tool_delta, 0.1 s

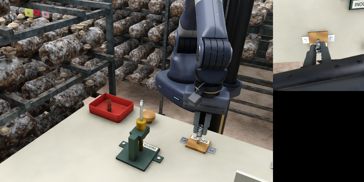R 184 431 557, -1 100 0, -95 -1 31, 15. Camera 492, 0 49 87, 100 -1 0

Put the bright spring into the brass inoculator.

R502503475500500501485
